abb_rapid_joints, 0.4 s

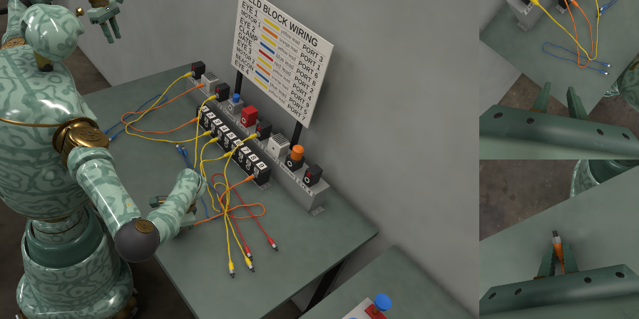R joints 78 98 -94 134 114 -96 -105, 242 -399 864, -23 4 -97, 18 98 0, 15. L joints 110 77 -73 118 150 -115 21, 411 311 1115, 16 -30 -94, -89 -45 -1, 32. Torso joints 287. Base. Camera -125 -1019 1937, 49 51 -71, 79 -60 12
T_ROB_R: MoveAbsJ [78.4,98.4,-93.8,134.4,113.9,-95.6,-104.7], vmax, fine, tool0;
T_ROB_R: g_MoveTo 15.1;
T_ROB_L: MoveAbsJ [110.1,77.1,-72.8,118.5,149.8,-114.6,21.1], vmax, fine, tool0;
T_ROB_L: g_MoveTo 31.6;
Set_torso [286.6];
Set_base [0.0,0.0,0.0];

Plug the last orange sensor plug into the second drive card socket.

T_ROB_R: MoveAbsJ [78.8,99.0,-92.5,134.5,115.7,-97.1,-104.3], vmax, fine, tool0;
T_ROB_R: g_MoveTo 0.0;
T_ROB_L: MoveAbsJ [110.2,77.1,-72.8,118.5,149.9,-114.6,21.2], vmax, fine, tool0;
Set_base [0.2,0.0,0.0];
